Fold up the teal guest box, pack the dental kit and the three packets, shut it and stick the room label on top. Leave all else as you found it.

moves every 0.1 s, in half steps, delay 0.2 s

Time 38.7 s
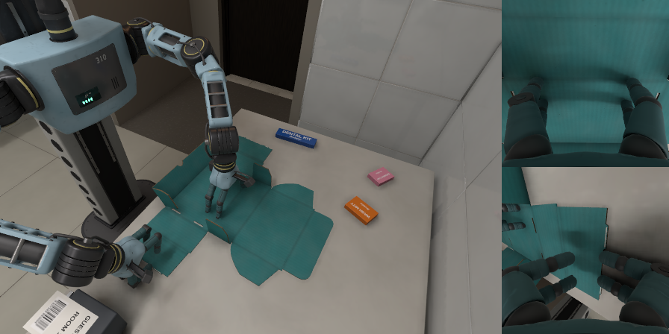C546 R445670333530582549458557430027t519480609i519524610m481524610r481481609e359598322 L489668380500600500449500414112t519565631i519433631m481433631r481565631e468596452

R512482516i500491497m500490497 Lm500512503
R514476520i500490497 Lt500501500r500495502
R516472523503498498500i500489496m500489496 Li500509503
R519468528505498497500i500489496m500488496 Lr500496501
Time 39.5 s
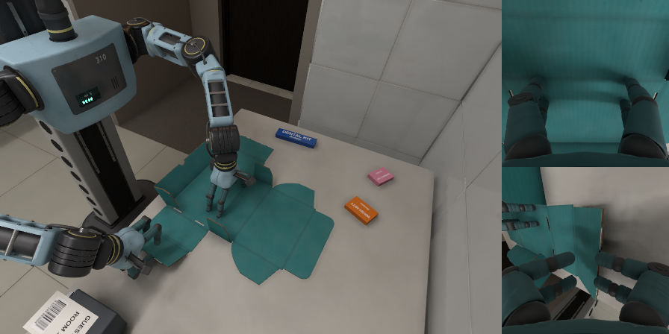C546 R446663335530581550458558431022t519480609i519519608m481519608r481481609e358596322 L489668380500600499449499414112t518564632i519434631m481434631r481563632e468596452

R526478540i500503505m500503505 Lr500499501
R528480544i500506506m500506506e520488502 Lt500503499r500499501
R530482547t500498500i500510507m500510507r500498500e525484504 Lm500509503r500500501
R532492551503500498500i500511507m500512507 Lm500508503
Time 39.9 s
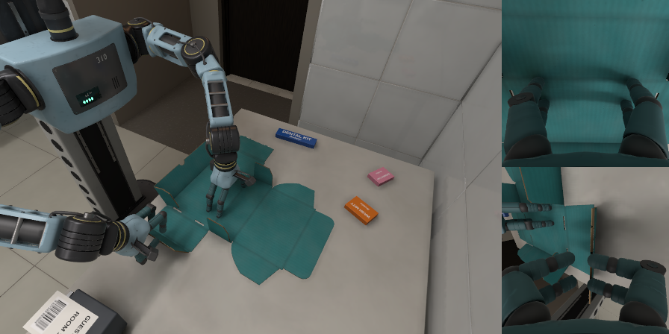C546 R449657341532579552459561432013t519480609i519510604m481510604r481481609e359594323 L489668380500600500449500414112t518566631i519435631m481435631r481564631e468596452

R534500554505498497500t500496500i500515506m500515506r500496500
R533512552510500497500i500516505m500516505 Li500507502m500507503
R531518549511500496500t500496501i500517506m500518506r500496501 Lt500499500r500501500
R524520537512500493500i500518506m500519506r500497501
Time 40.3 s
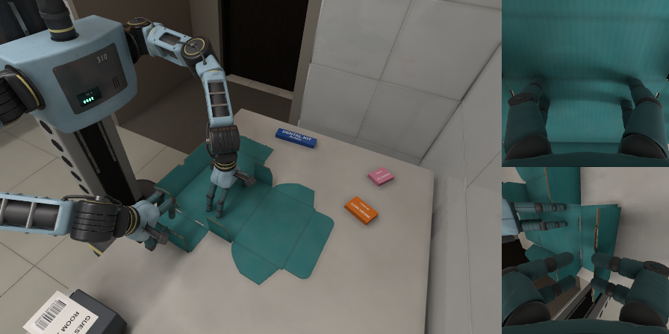C546 R454654349532579553460562432021t519478609i519515607m481515607r481479609e363592323 L489668381500600500449500414112t518568630i519435631m481436631r481565632e468596451

R515508521512500493500t500497502i500513504m500513504r500497502 Lt501498501i500506502m500506503
R498502497509500492500t500498502i500510503m500505502r500497502
R485502474509500495500t500497503i500510503m500506502r500496503 Lm500506502r500501499
R476514459507500496500i500509502m500505501 Li500506502r500502499
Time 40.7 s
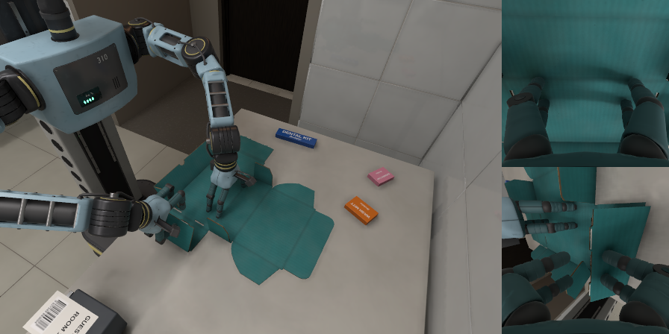C546 R458656355534575556461566435037t519475610i519528612m481528612r481475610e366594324 L489668380500600500449500414112t518567630i519435631m481435632r481565632e468596451

R474526455505500497500t500494505i500513503m500505503r500494505
R480540466503500498500i500512503m500503502r500495504 Lt500498501m500506502r500503499
R487546478t500492506i500515504m500507504r500491506 Li500506502
R495538491i500507503m500507505
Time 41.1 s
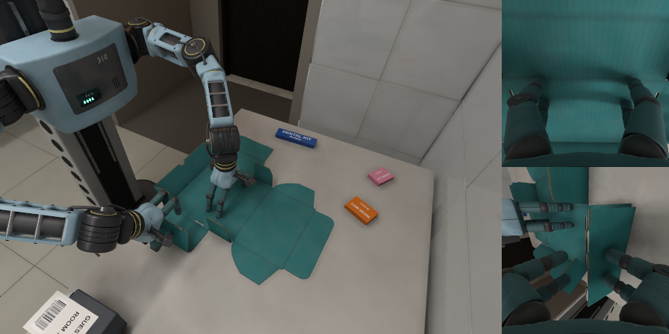C546 R455657350536571560463570439046t519471613i519533616m481531615r481471613e362597323 L489668380500600500449500414112t519567631i519435631m481435632r481564632e468596451

Rt500494505i500504504m500509508r500493507 Lr500504499
R503504505t500496505i500500503m500507507 Li500505503
R505494509m500502504 Lt499498501m500505502
R505486509m500500501r500499502 Lr500505498
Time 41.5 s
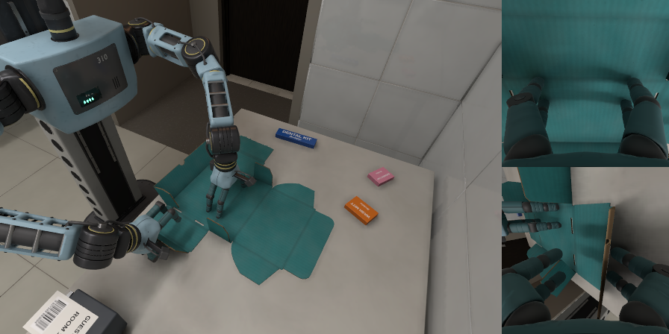C546 R454663348536571561464571439062t519463620i519541621m481539620r481463619e362600323 L489668380500600500449500414112t519567631i519435631m481435632r481564632e468596452

R505478509m500499500
R507466508i500498501m500498500 Li500506502
R509456511i500497501m500497499e498478501 Lr500506497
R511446519e505472501 Li500506501m500505501
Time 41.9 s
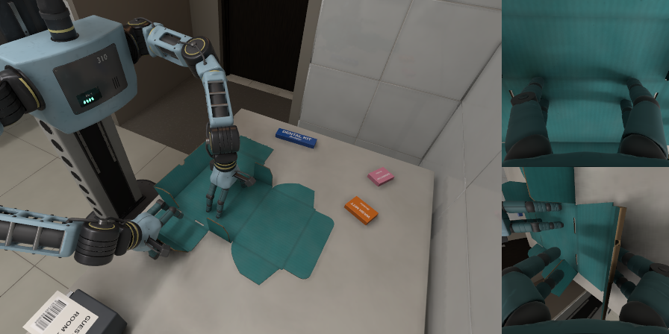C546 R454662349536571560464570439066t519460623i519542623m481542624r481460623e362599323 L489668380500600500449500414112t518566631i519434632m481434631r481564632e468596452

R516440528i500496500 Lt500498500r500506497
R523438540m500497499
R531438549m500497500
R538444561
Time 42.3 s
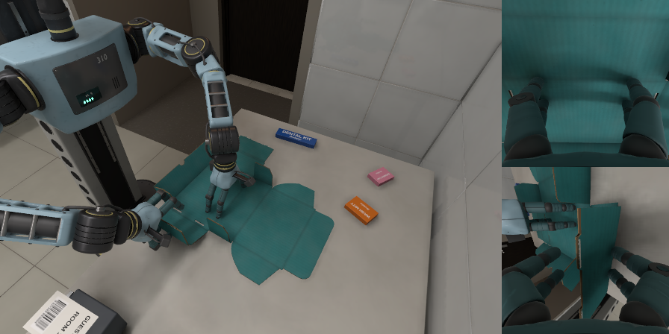C546 R455654351537571560463570439065t519460623i519541624m481541623r481460623e362595323 L489669380500600500449500414112t518566631i519433631m481434631r481567630e468596451

R543452570i500496500 Lm500506503r500501500
R546466578 Li500507503
R546480578m500501500 Lm500507503r500499501
R533490557 Lr500499501
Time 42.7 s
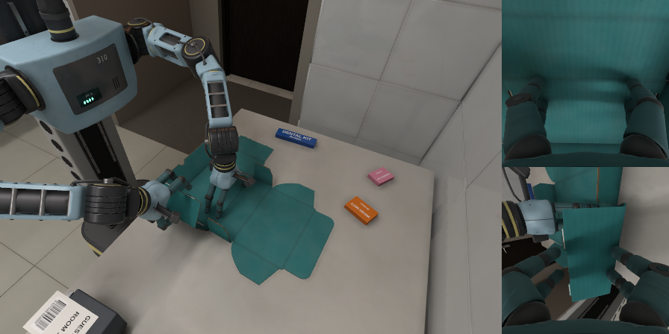C546 R461644360536571560464570439064t519460623i519540624m481539623r481460623e366591324 L489669380501600499449500414112t518566631i519433630m481433630r481569629e468596452

R519498533502500499500 Lt500498501i500508503r500498501
Lr500498502
Ri500501500 Lr500497502
Lt501498502m500507503r500496502
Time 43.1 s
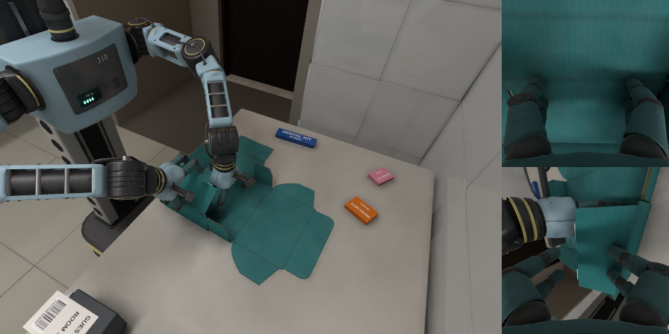C546 R467641370536571560463570439061t519460623i519538624m481539623r481460623e372589326 L489669380501600500449500414112t518566631i519433631m481433631r481569630e468596451

Rm500501500
R500498500i500502500 Lr500495502
R500494496500502500500 Li500508503
R497484490i500503500m500501501 L497512502m500508503r500494502
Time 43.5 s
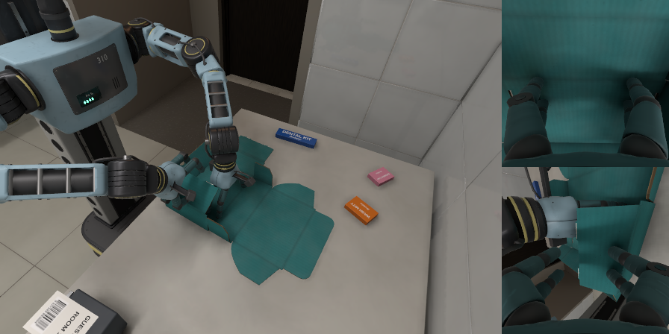C546 R467641370537571560464571439061t519460623i519538624m481539623r481460623e373589326 L489668380501600499449500414112t519566631i519433631m481433631r481569630e468596452

R491470484 L497500502
R491458484 L497486502t500488500i500514501m500514501r500485501
R491448489e487476501 L496470500t500488499i500512500m500512500
R494444501495500503500m500499500 L497456502i500510499
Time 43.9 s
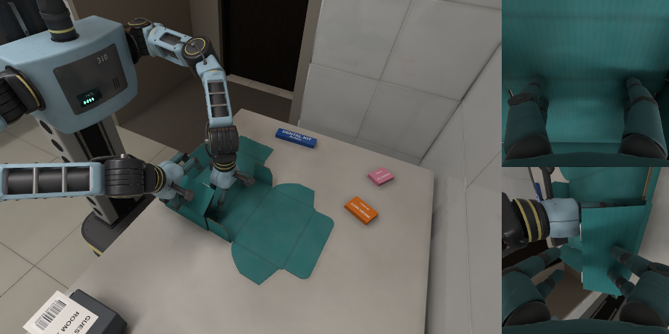C546 R467640369537571560463571439063t519460623i519540624m481540624r481460623e371589325 L489668380501600499448500414112t519566632i519434631m481434631r481568631e468595452

R496448516483500510500i500499500 L498446504t500492499i500508499m500508499r500491499
R498462524473500518500t500507493i500493493m500493493r500507493 L499446505t500489498i500510499m500509499r500491499e496468500
R500482528467500522500 L501448506t500488495i500511496m500510498r500490498e496470500
R499500526465500523500t500506493i500494493m500494493 L503452510t500488488i500511490m500510492r500489491e499476503
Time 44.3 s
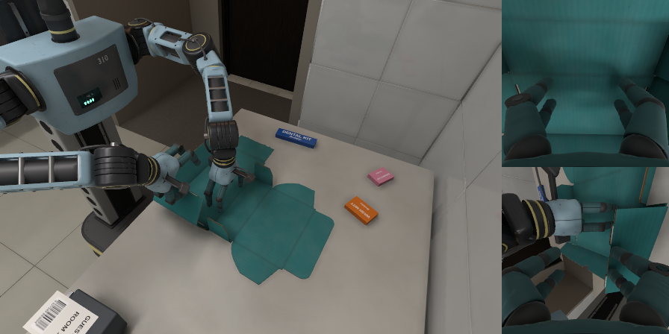C546 R465631368536573558462568438064t519460623i519540624m481541624r481460623e370584326 L489663380500600500449500414089t519553631i519448632m481447632r481553632e468592453

R498512524464500521500t500506494i500494494m500494494r500506494 L507456512t500484483i500515484m500513486r500487486
R496516525462500522500i500494495m500494495r500505495 L510464517t500486485i500515484m500516483r500484483
R496518525462500522500t500505499i500492498m500493498r500508498 L514470524t500489489i500512487m500514485r500487486
R496520525462500522500t500501499i500498498m500497498r500502498 L518476531t500491494i500509491m500510489r500490490
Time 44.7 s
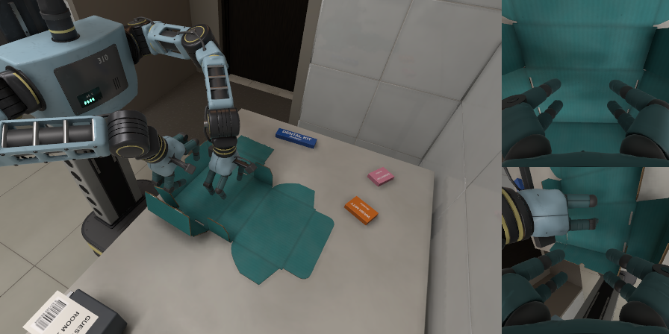C546 R465629371527585545455553428050t519467616i519533617m481534617r481467617e376575331 L489655380500600500449500414064t519539624i519459626m481457628r481542628e468587454

R496520525464500521500t500505498i500493498m500493498r500507498 L521482536t500498497i500507494m500508493r500492493
R496522525464500521500t500499500i500502500m500502500r500498500 L526486540t500497498i500502497m500503497
R498524524466500520500t500503499i500495498m500496498r500505498 L527488542500502500500t500498499i500502498m500503498r500498498
R499530526469500518500t500498500i500503500m500503499r500497500 L528490544t500499499m500500499
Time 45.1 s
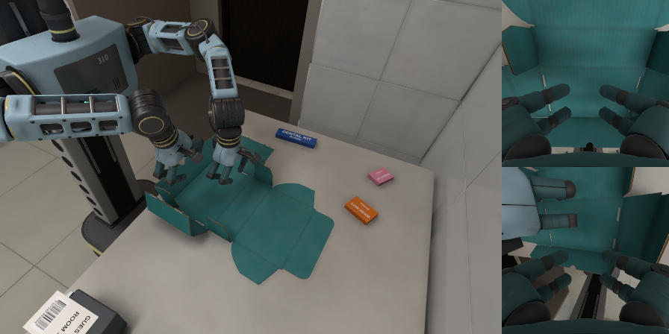C546 R464633375514596524450528418038t519473613i519527613m481527614r481473613e385569338 L492650385500600500449500414033t518524610i519475611m481474611r481526611e470585458

R502538527474500515500 L528490544t500494497i500510495m500509495r500493496
R502546527481500511500 L530492543t500500501i500501500m500501500r500499500
R505554527488500507500 L532494542t500496498i500506497m500507497r500493497
R506562526493500504500e540516528 L533498536499502498500t500502502i500497502m500498502r500502502
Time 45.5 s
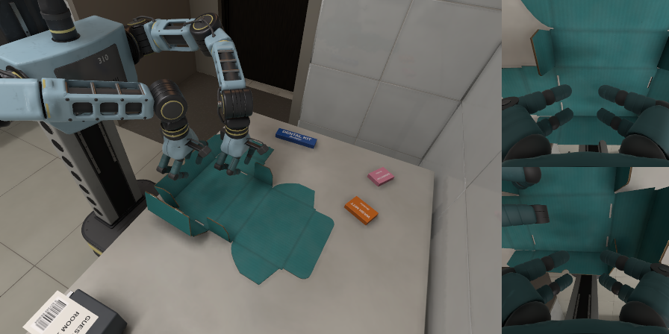C546 R464637378505600508448509415036t519473612i519526612m481526612r481474612e393566346 L496649391500600500448500415030t519523608i519476609m481476609r481523609e473583464

R506568526 L535502533498500497500
R506570526497500499500 L538506529497500495500
R506574522 L539512526496500493500
R506574518 L538518522495500491500
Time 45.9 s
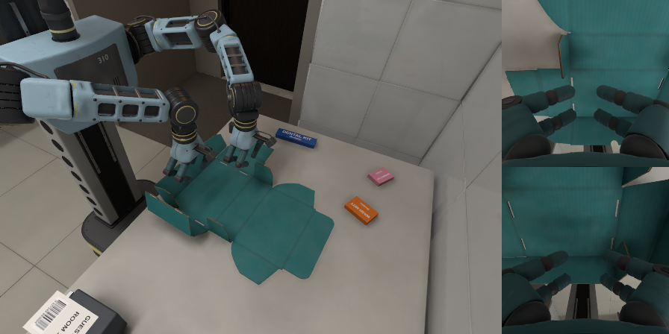C546 R466648382500600501447500415040t519472612i519528613m481528612r481472613e400568351 L503648397501600499447499415025t519521609i519480608m481480608r481520608e476583469

R502576511 L537522515497500490500
R499574505 L530528512498500492500
R498568504 L520534507497500495500
R498562501 L510542506
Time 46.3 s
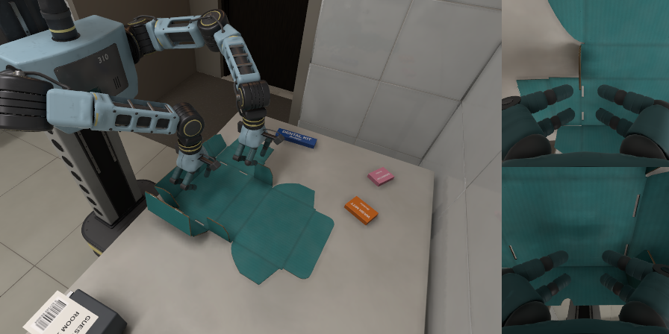C546 R467660385500600500447500415040t519472612i519528613m481528612r481472613e405573353 L510651401505600497448499415027t519522609i519478609m481478609r481522609e477584473

R498556501 L505546504
R498542501 L501540502499500498500
R497524499 L498526501
hold
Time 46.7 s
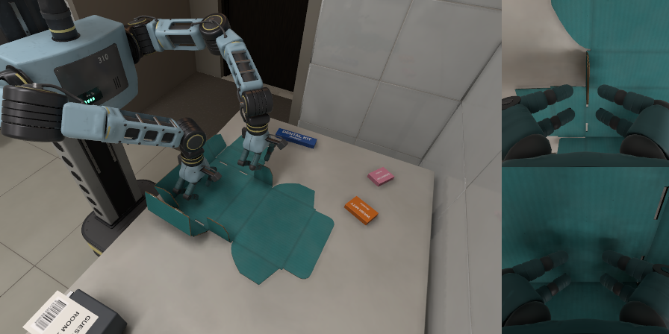C546 R467671386500600500447500415040t519472612i519528613m481528612r481472613e408579354 L513657402507600495447500415027t519522609i519478609m481478609r481522609e478587473

R497514499m500501501
hold
Rt500499501
Ri500501501 L500500500
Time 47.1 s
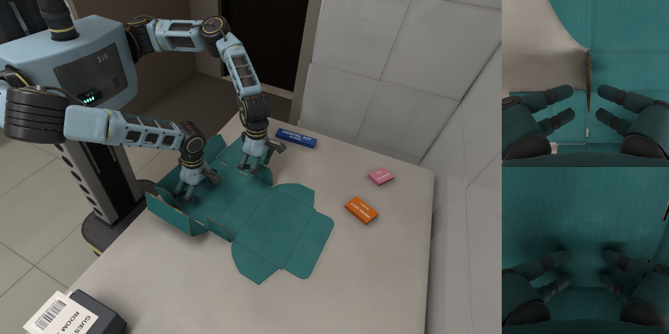C546 R467672386501600500447500415039t519472612i519528612m481527612r481472612e408580354 L512660402507600495447500415027t519522609i519478609m481478609r481522609e478588473

Rr500499501
L503500501
Rm500502502 L503502501
hold
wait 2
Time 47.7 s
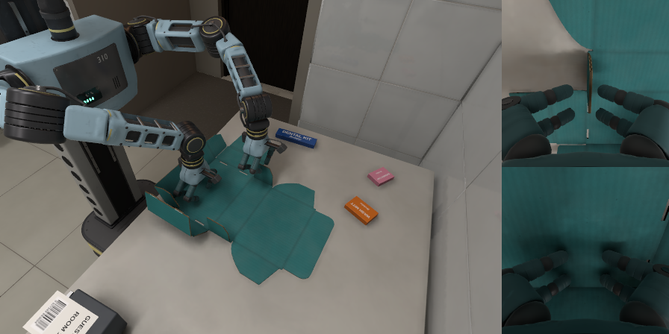C546 R467672386501600500447500415039t519472612i519528612m481527612r481472612e408580354 L513661402507600495448500415027t519522609i519478609m481478609r481522609e478589473

Ri500502501 L499500498t500499500i500501500m500501500r500499500
Ri500502502r500498502 L498498497t500497498i500505498m500505498r500495497
Rm500503503 Lt500495500i500504500m500505500r500495500
Lt500495500i500505500m500505500r500495500
Rt500498502 L499500498t500496501i500504501m500504501r500496501
Lt500495501i500504501m500504501r500496501
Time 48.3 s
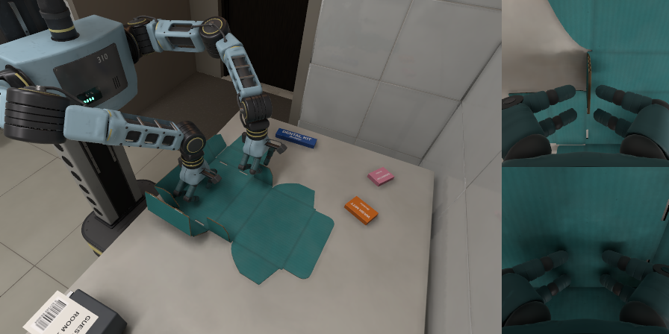C546 R467672386501600500447500415039t519472612i519528612m481528612r481472612e408580354 L513661402507600495448500415022t519519608i519481608m481481608r481519608e478589472

Lt500495500i500504500m500505500r500495500
Ri500502502 Lt500495500i500505500m500505500r500495500
Lt500495500i500505500m500505500r500495500
Rm500504503 Lt500495500i500505500m500505500r500495500
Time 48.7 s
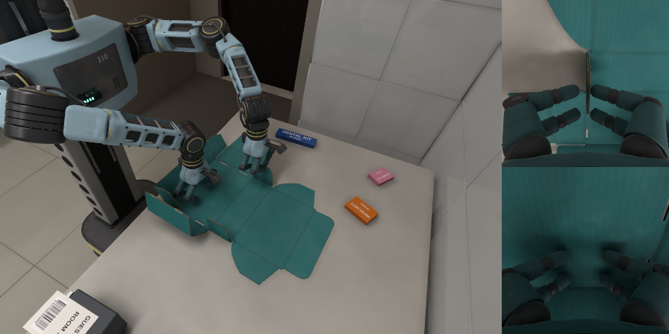C546 R467672386501600500447500415039t519472612i519528612m481528612r481472612e408580354 L513661402507600495448500415012t519513609i519485609m481486609r481514609e478589472

Ri500503502r500497502 Lt500495500i500505500m500505500r500495500
Lt500495500i500505500m500505500r500495500
Rt500497501 Lt500499499i500502499m500502499r500498499
Lt500495495i500508493m500507494r500492494
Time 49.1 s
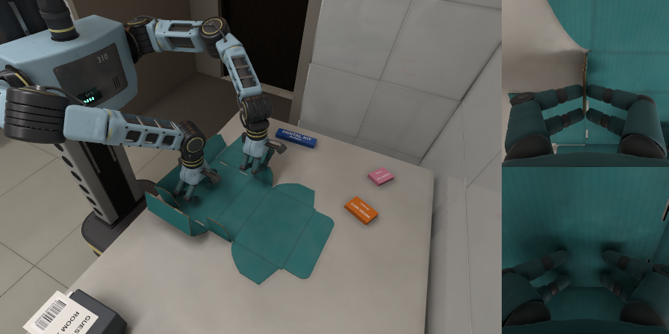C546 R467672386501600500447500415039t519472613i519528612m481528612r481472612e408580354 L513661402507600495447500415001t519508609i519490609m481492609r481509609e478589472

Lt500491490i500515486m500513487r500487487
Lt500489489i500517483m500515484r500485484
Lt500490491i500515486m500514487r500486487
Rm500505503 Lt500489492i500516486m500515487r500486487
Rr500496502 Lm500514488r500486488
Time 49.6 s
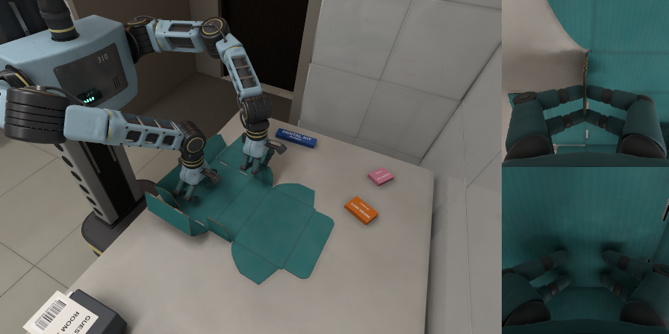C546 R467672386501600500447500415040t519472612i519528612m481528612r481472612e408580354 L513661402507600495447500415000t519506607i519493608m481495606r481505606e478589472

hold
hold
Ri500504502
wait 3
Rm500506503
hold
hold
Rr500495502 L496496500
L491494501499500498500
L486492504
L482492508498500497500
L477490511497500495500
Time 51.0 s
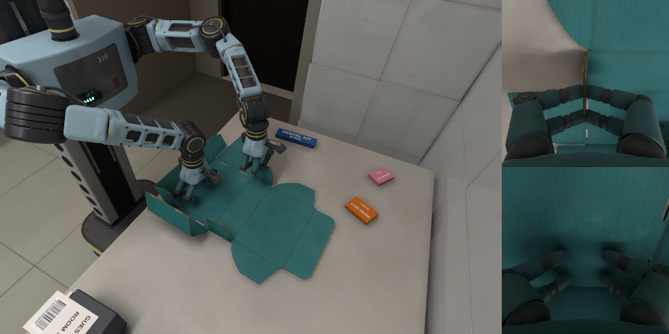C546 R467672386500600500447500415040t519472612i519528612m481528612r481472612e408580354 L512661402507600495447500415000t519505608i519493608m481495607r481505607e478589472

L472492516497500495500e502474527
Rm500506503 L467494519497500495500
L464496521496500493500
Rm500506503 L461500521496500493500
